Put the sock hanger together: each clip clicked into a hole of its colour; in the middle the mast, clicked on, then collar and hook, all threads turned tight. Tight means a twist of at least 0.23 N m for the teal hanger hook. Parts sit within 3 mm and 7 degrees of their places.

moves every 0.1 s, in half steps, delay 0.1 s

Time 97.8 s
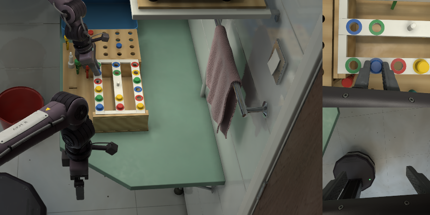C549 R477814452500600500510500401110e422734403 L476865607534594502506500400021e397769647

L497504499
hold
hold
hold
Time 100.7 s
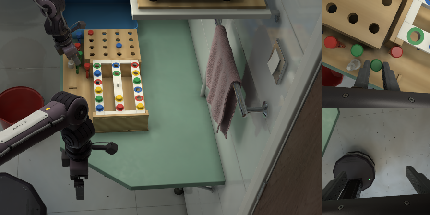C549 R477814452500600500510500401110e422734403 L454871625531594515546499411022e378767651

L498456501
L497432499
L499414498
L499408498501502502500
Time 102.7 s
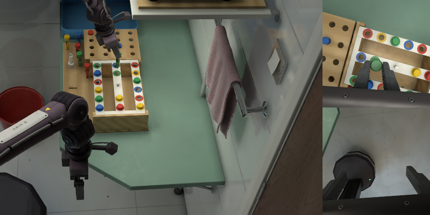C549 R476814452501600500510500401110e422734403 L495842609532594510531500405022e411765642

hold
L497526499502500499500
L496552500e510510493
L496568500
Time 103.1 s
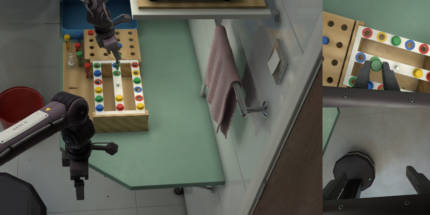C549 R477814452500600500510500401110e422734403 L495847609532594511531501405022e412766642

L498572501
L496568502
L496554502
L497540499
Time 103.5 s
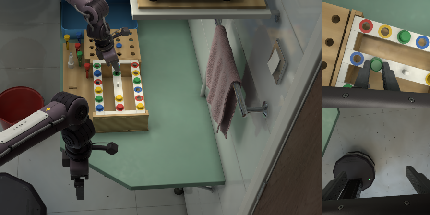C549 R477814452500600500510500401110e422734403 L495862609532594511531500405022e413770640

L499530498
L498522501
L498518501
L498518501
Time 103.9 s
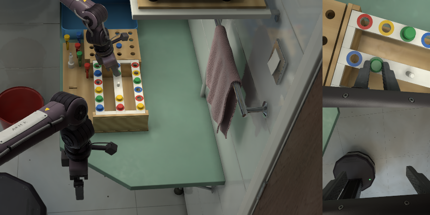C549 R476814452501600500510500401110e422734403 L495866609534593511531500405022e413773640

L498516501
L496506502
L496494502
L498492501
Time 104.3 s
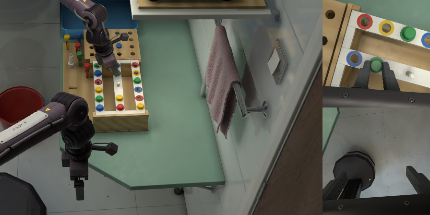C549 R477814452500600500510500401110e422734403 L495866609533594511531500405022e414773640

hold
L497492499
L497492499
hold
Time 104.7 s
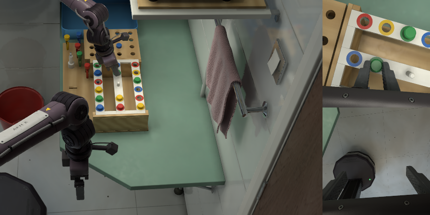C549 R477814452500600500510500401110e422734403 L495866609532594511531501405022e414773640

hold
L498502501500500500516
L498506501
hold
hold
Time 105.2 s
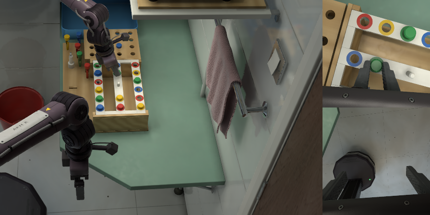C549 R477814452500600500510500401110e422734403 L495866609532594511530501405022e414773640

hold
hold
hold
hold
L496478500
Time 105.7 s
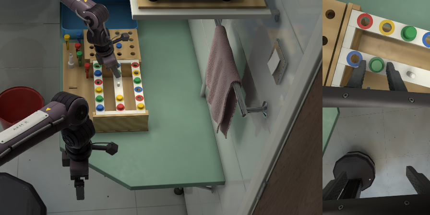C549 R477814452500600500510500401110e422734403 L495867610532594511531501405038e414773640

L491460504
L470460521e470476521
L445474537
L431486546497500499500
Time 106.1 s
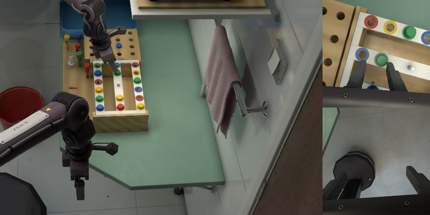C549 R477814452500600500510500401110e422734403 L490860613533594511531501405038e410770642

L426496550
L426500550
L428500549
L428500549
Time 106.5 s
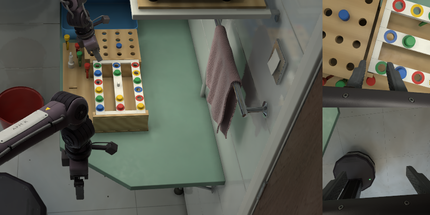C549 R476814452500600500510500401110e422734403 L474859624533594510530500405038e392767649

L427502548
L431512546
L438522542
L461530525
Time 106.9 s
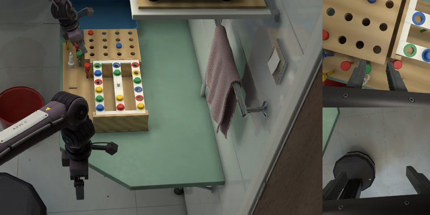C549 R476814452500600500510500401110e422734403 L459861634533594510531500405038e374764651

L485532509
L498520501
hold
hold
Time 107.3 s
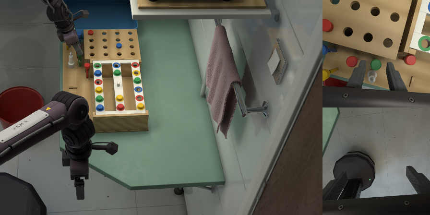C549 R477814452500600500510500401110e422734403 L456866637533594510530500405038e371763651

hold
L497498499
L497502499500500500463
L497518499
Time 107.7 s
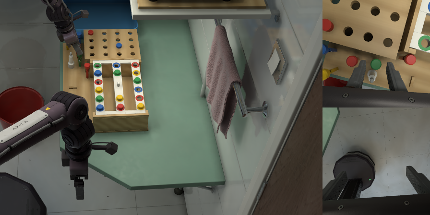C549 R476814452501600500510500401110e422734403 L456866637533594510530500405038e370763650

L499532498
L499522498
L497506499
hold
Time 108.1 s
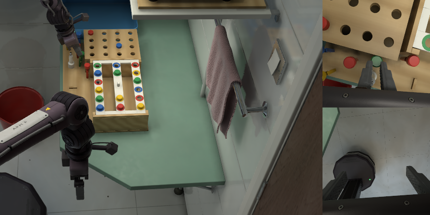C549 R476814452501600500510500401110e422733403 L456870637533594510530500405001e372764651

hold
hold
hold
hold
L499498503
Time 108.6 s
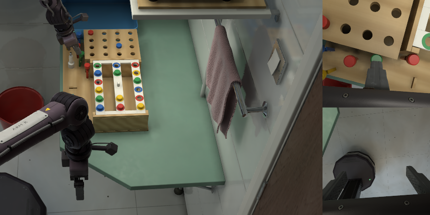C549 R476814452500600500510500401110e423733403 L455870636533594510530500405000e372764651

L499488503
L500486500
hold
hold
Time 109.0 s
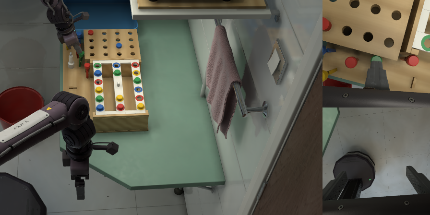C549 R477814452500600500510500401110e422734403 L456869637533594510530500405000e371764651

hold
L503494501498510501537
L507490501498520501500
L507488501498524501500
